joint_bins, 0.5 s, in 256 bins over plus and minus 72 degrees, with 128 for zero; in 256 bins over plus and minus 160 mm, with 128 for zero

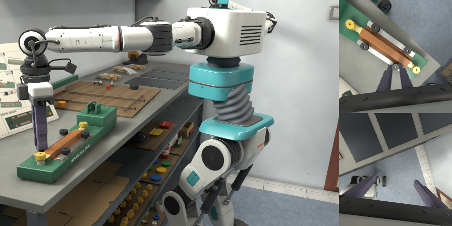R joints 106 80 -83 113 -78 110 -138, 360 -399 198, 0 0 -100, -13 -99 0, 128. L joints 85 114 -90 61 94 -87 -162, 106 783 63, 0 0 -100, -95 33 0, 22. Torso joints 325. Base. Camera -666 1231 428, 59 -75 -30, -77 -63 5

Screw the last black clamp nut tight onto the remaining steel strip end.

128 128 128 128 128 128 128 255 128 129 128 129 128 129 124 66 128 128 128 128
